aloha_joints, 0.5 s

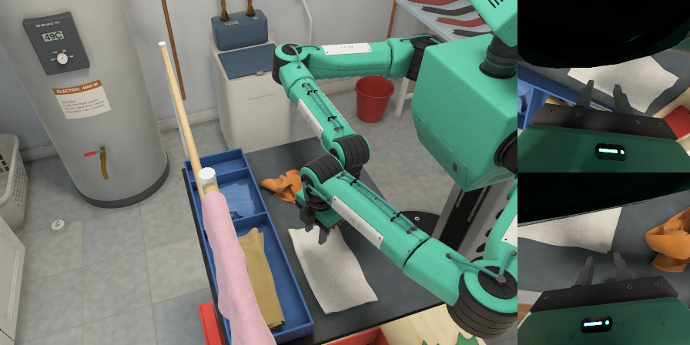R joints 95 11 -93 106 90 -87 74, 470 63 65, 6 0 -100, 36 -93 2, 38. L joints 95 35 -92 106 93 -90 -89, 554 121 80, 1 0 -100, -35 94 0, 38. Torso joints 502. Base. Camera 828 675 923, -17 -68 -71, -96 29 -5
[1.651, 0.613, -1.597, 1.851, 1.626, -1.567, -1.545, 0.34, 1.652, 0.194, -1.620, 1.852, 1.578, -1.522, 1.289, 0.34, 0.502, 0.000, 0.000, 0.000]

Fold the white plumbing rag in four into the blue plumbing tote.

[1.608, 0.433, -1.639, 1.670, 1.609, -1.555, -1.861, 0.34, 1.605, 0.211, -1.639, 1.824, 1.548, -1.476, 1.560, 0.34, 0.504, 0.000, 0.000, 0.000]
